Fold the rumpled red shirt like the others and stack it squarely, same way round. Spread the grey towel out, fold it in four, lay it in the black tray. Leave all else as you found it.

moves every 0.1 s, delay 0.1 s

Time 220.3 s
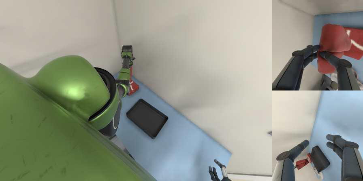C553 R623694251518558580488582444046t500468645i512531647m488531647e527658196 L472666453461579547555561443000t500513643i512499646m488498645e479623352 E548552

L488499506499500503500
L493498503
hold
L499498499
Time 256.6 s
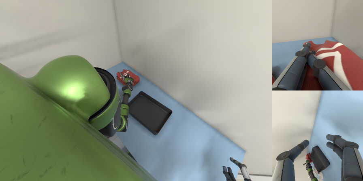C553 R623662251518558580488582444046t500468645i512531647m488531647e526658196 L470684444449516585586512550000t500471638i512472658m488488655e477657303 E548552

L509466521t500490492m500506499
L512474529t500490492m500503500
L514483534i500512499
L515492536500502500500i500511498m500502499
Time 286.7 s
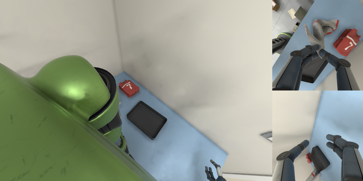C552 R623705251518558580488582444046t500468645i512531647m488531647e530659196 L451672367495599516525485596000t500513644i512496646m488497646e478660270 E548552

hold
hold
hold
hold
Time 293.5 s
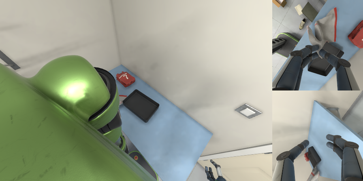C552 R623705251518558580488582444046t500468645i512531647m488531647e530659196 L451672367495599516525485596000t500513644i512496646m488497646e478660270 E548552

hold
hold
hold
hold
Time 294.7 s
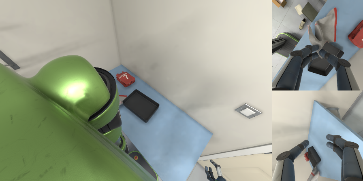C552 R623705251518558580488582444046t500468645i512531647m488531647e530659196 L451672367495599516525485596000t500513644i512496646m488497646e478660270 E548552

hold
hold
hold
hold
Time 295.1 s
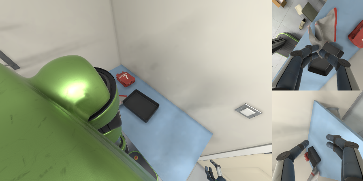C552 R623705251518558580488582444046t500468645i512531647m488531647e530659196 L451672367495599516525485596000t500513644i512496646m488497646e478660270 E548552

hold
hold
hold
hold
E499500
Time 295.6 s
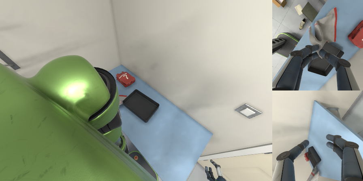C552 R623705251518558580488582444046t500468645i512531647m488531647e530659196 L451672367495599516525485596000t500513644i512496646m488497646e478660270 E548552

E485501
E457502
E422503
E390505
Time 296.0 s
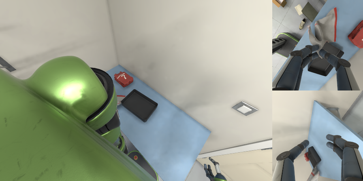C553 R621705262511558581493582443046t500468645i512531647m488531647e533659199 L439672362494599516517485597000t500513644i512496646m488497646e475660268 E543552

E371505
E368506
E383505
E413504
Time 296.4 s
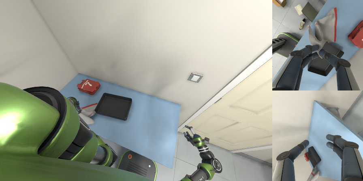C554 R596704309475558578518582445046t500468645i512531647m488531647e543658215 L389672322488599512474485595000t500513644i512496646m488497646e461660252 E518553

E449502
hold
hold
hold
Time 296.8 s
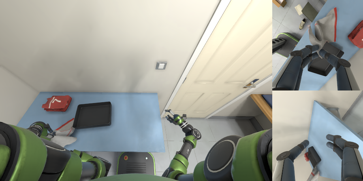C554 R568704333453558567533582453046t500468645i512531647m488531647e545658228 L366672284485599507447485583000t500513644i512496646m488497646e456659239 E500554

hold
hold
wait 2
L498496501
L495492503501500501500
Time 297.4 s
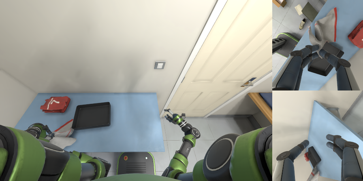C554 R567704334453558567534582453046t500468645i512531647m488531647e545658228 L366672283485599507446485583000t500513644i512496646m488497646e456659239 E500554

L491486506
L488482508501501502500
L484476511501501503500
L481470513502502504500
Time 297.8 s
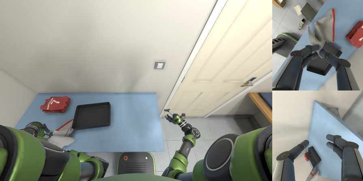C554 R567704334453558567534582453046t500468645i512531647m488531647e545658228 L363667285483598508447484583000t500513644i512496646m488497646e450660241 E500554

L477463515502502504500
L476458517503502504500
L475454518503502504500
L477452519503502505500
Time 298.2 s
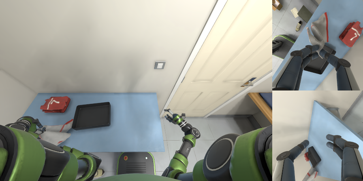C554 R567704334453558567534582453046t500468645i512531647m488531647e545658228 L356656291479597511449480584000t500513644i512496646m488497646e437659246 E500554

L479450518503502505500
L482448517503501506500
L485447515504501507500
L487445514506502509500
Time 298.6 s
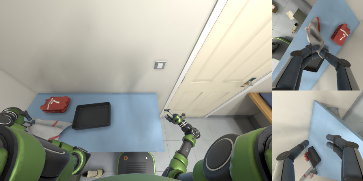C554 R567704334453558567534582453046t500468645i512531647m488531647e546658228 L349640297474596514452474584000t500513644i512496646m488497646e422656252 E500554

L490445512507502511500
L492444510507502512500
L493444508507501512500
L493443508507501511500
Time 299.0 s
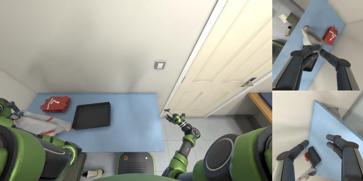C554 R567704334453558567534582453046t500468645i512531647m488531647e546658228 L345623301464591521457463583000t500513644i512496646m488497646e412651257 E500554

L493443508507501511500
L494444509507502512500
L495445512508502513500
L496447515509503514500
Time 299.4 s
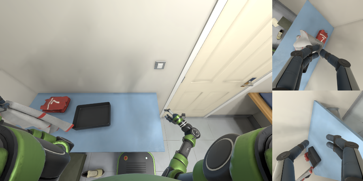C555 R567704334453558567534582453046t500468645i512531647m488531647e546658228 L342604305453583528464452580000t500513644i512496646m488497645e403646262 E500554

L501453523508506513500
L507460530507510511500
L516468537506512508500
L524474540505513505500
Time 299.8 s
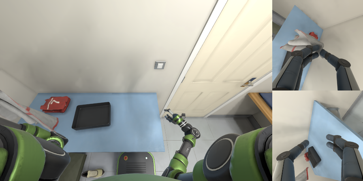C554 R567704334453558567534582453046t500468645i512531647m488531647e546658228 L341591311445575537474442578000t500513644i512497646m488497645e398642266 E500554

L531479541504512504500
L536482540504512503500
L539485539503511503500
L541487538503511503500
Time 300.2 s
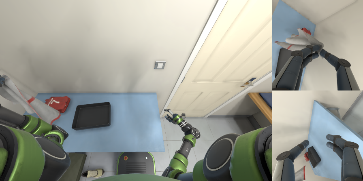C555 R568704334453558567534582453046t500468645i512531647m488531647e546658227 L351583327447569549489437577000t500513644i512497646m488497645e399639275 E500554

L542490537503511503500
L544492536503511503500
L546494533503512503500
L547496531503513503500
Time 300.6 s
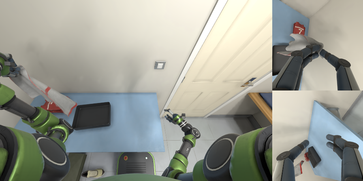C555 R567704333453558567534582453046t500468645i512531647m488531647e545658227 L364580339452566557501435576000t500513644i512497646m488497645e405639283 E500554

L548497529502513502500
L549498528501513501500
L550499526500513500500
L551499526500514500500
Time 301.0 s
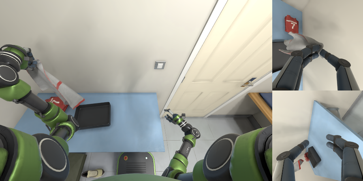C555 R567704333453558567534582453046t500468645i512531647m488531647e545658227 L379579350459564565513434574000t500513644i512497646m488497645e412639288 E500554

L552499525500514500500
L552499524501513500500
L552499522501513500500
L553499521500513500500
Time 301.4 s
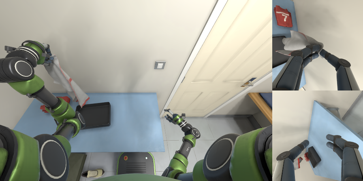C555 R567704333453558567534582453046t500468645i512531647m488531647e545658227 L394579357467564569522434572000t500513644i512497646m488497645e417639291 E500554

L553499519500513500500
L554499518500513500500
L554499516500513500500
L555499514500513500500
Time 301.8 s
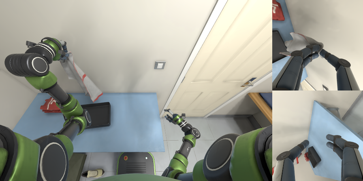C555 R567704333453558567534582453046t500468645i512531647m488531647e545658227 L413579365479564574533434567000t500513644i512497646m488497645e427639296 E500554

L555499512500514499500
L556500510500514499500
L556501507500514500500
L557501505499513500500
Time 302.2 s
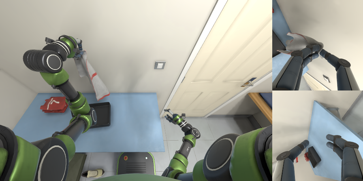C555 R567704333453558567534582453046t500468645i512531647m488531647e545658227 L431580370490565576542434562000t500513644i512497646m488497645e434639299 E500554

L557502502499513500500
L557503500499513500500
L557504497499514500500
L556504495499514500500
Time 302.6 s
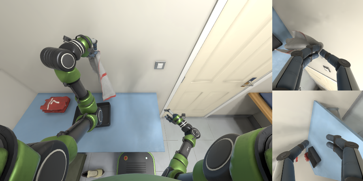C555 R567704333453558567534582453046t500468645i512531647m488531647e545658227 L449581371501566576551435556000t500512644i512497646m488497645e443639300 E500554

L556505493499513500500
L555505492499513500500
L551505491500512500500
L546504491500511499500
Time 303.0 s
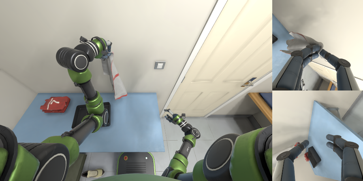C555 R567704333453558567534582453046t500468645i512531647m488531647e545658227 L468582370511567574559436549000t500512644i512497646m488497645e451640299 E500554

L539504491500509499500
L532503491500507499500
L525502492499506500500
L518501494
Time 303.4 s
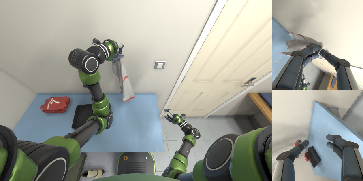C555 R567704333453558567534582453046t500468645i512531647m488531647e545658227 L481584367519567572563435543000t500512644i512497646m488497645e456641297 E500554

L511500496500503500500
hold
L501500498
hold
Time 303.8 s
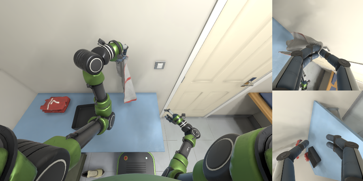C555 R567704333453558567534582453046t500468645i512531647m488531647e545658227 L484584366521567571564436541000t500512644i512497646m488497645e457641296 E500554

hold
hold
hold
hold
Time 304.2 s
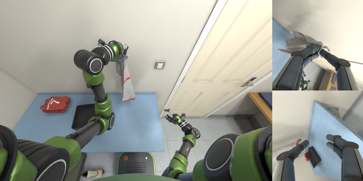C555 R567704333453558567534582453046t500468645i512531647m488531647e545658227 L485584366521567571564436541000t500512644i512497646m488497645e457641296 E500554

L499499497
hold
hold
hold
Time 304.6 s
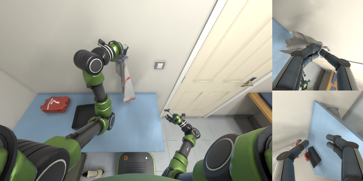C555 R567704333453558567534582453046t500468645i512531647m488531647e545658227 L484584366521567571564436541000t500512644i512497646m488497645e457641296 E500554

hold
hold
hold
hold
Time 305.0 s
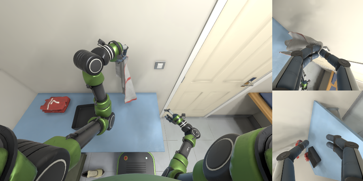C555 R567704333453558567534582453046t500468645i512531647m488531647e545658227 L484584366521567571564436541000t500512644i512497646m488497645e457641296 E500554

hold
hold
hold
hold
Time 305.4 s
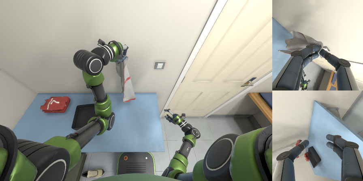C555 R567704333453558567534582453046t500468645i512531647m488531647e545658227 L484584366521567571564436541000t500512644i512497646m488497645e457641296 E500554

hold
hold
hold
hold
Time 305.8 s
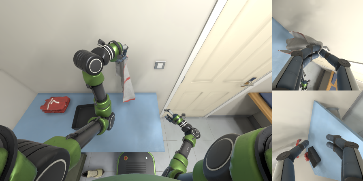C555 R567704333453558567534582453046t500468645i512531647m488531647e545658227 L484584366521567571564436541000t500512644i512497646m488497645e457641296 E500554

hold
hold
hold
hold
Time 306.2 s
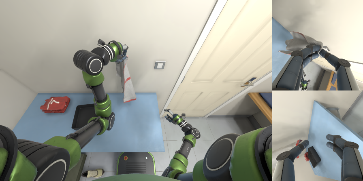C555 R567704333453558567534582453046t500468645i512531647m488531647e545658227 L484584366521567571564436541000t500512644i512497646m488497645e457641296 E500554

hold
hold
Lm500521488
hold
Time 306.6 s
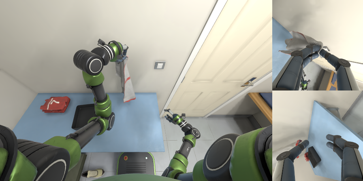C555 R567704333453558567534582453046t500468645i512531647m488531647e545658227 L484584366521567571564436541000t500512644i512497646m488497645e457641296 E500554

hold
hold
hold
hold
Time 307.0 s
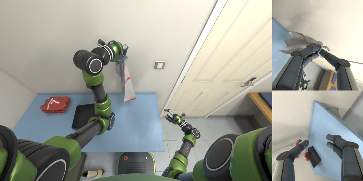C555 R567704333453558567534582453046t500468645i512531647m488531647e545658227 L484584366521567571564436541000t500512644i512497646m488497645e457641296 E500554

hold
hold
hold
hold
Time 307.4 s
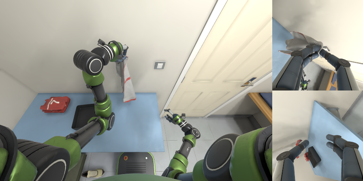C555 R567704333453558567534582453046t500468645i512531647m488531647e545658227 L484584366521567571564436541000t500512644i512497646m488497645e457641296 E500554

hold
hold
hold
hold
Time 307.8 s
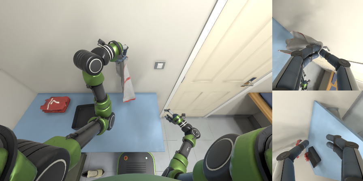C555 R567704333453558567534582453046t500468645i512531647m488531647e545658227 L484584366521567571564436541000t500512644i512497646m488497645e457641296 E500554

hold
hold
hold
hold
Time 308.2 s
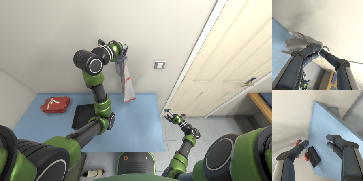C555 R567704333453558567534582453046t500468645i512531647m488531647e545658227 L484584366521567571564436541000t500512644i512497646m488497646e457641296 E500554

hold
hold
hold
hold
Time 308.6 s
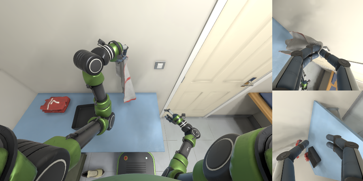C555 R567704333453558567534582453046t500468645i512531647m488531647e545658227 L484584366521567571564436541000t500512644i512497646m488497646e457641296 E500554

hold
hold
hold
hold
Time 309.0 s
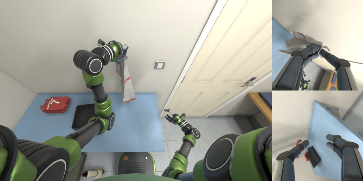C555 R567704333453558567534582453046t500468645i512531647m488531647e545658227 L484584366521567571564436541000t500512644i512497646m488497646e457641296 E500554

Rt500499500i500501500m500501500
R499499500500501499500t500493500i500507500m500507500 L500499499
R498499501500501498500
R496498502499502496500 L501499499
R495497503499503495500
R494496505499504494500 L502500498
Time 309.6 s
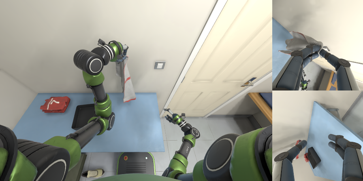C555 R567704334454559567535581453058t500462645i512537647m488537647e545658226 L484584366521567571564436541000t500512644i512497646m488497646e457641296 E500554

R494496507499505492500 L502500498
R493495510499505490500 L503500499500499500500
R493494511499506489500 L504500499
R492493513500507487500 L506500499
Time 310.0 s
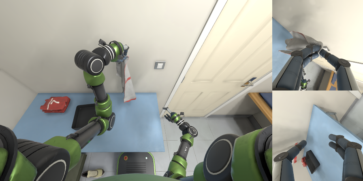C555 R565703337464564568540576449059t500461645i512538647m488538647e544657221 L486585366521567571564436542000t500512644i512497646m488497646e458641296 E500554

R492491515501508486500 L507501499500499500500
R491490516502508485500 L508501500500498500500
R491488516503508485500 L509501500
R490487516504508485500 L511501500500498500500
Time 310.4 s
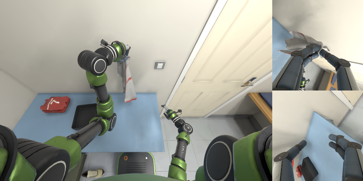C555 R563701342480568571547570446059t500461645i512538647m488538647e547656216 L488585367520567572564436543000t500512644i512497646m488497646e460642295 E500554

R489486515505508485500 L511502500
R487485514505508485500 L513502500500498500500
R484484513506507485500 L513502500501498500500
R481484511507507485500 L515502500501497500500
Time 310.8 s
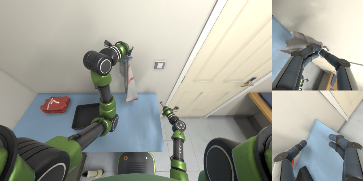C555 R560696347498566575553564445059t500461645i512538647m488538647e552655212 L492586367518567572563436544000t500512644i512497646m488497646e464642294 E500554

R478485509507507486500 L516502501501497500500
R474486507507508486500 L518503501500497500500
R471488505507508486500 L519503501500497500500
R467490504507507485500 L520503501500497500500
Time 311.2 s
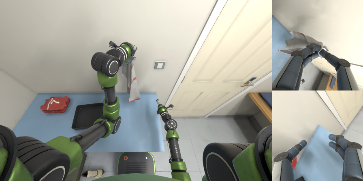C555 R553692351515560579559559444059t500461645i512538647m488538647e561655212 L497587368516567572561436546000t500512644i512497646m488497646e468642292 E500554

R465492502507506485500 L520503501501497500500
R463494501506505486500 L519503501501497500500
R462495499505505486500 L518503501500497500500
R462497497505504487500 L517503501500497500500
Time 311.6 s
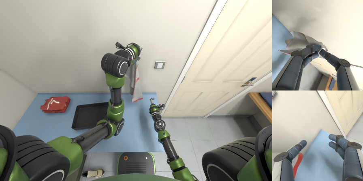C555 R542689352530550582564553444059t500461645i512538647m488538647e568656218 L503588369513567573560436548000t500512644i512497646m488497646e472642290 E500554

R462498494504503487500 L516503501500497500500
R463499493504502487500 L514503501501497500500
R463500491503502488500 L514502500501497500500
R464499490503502488500 L513502500
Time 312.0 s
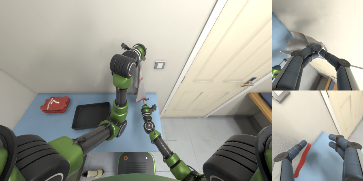C555 R530689351539541583569546444059t500461645i512538647m488538647e569658226 L509590370511567574558436550000t500512644i512497646m488497646e475642289 E500554

R464500488503502489500 L513501500500498500500
R465499486503502489500 L511501500500498500500
R465500484503502490500 L511502500500498500500
R466499483502501490500 L511502500500498500500
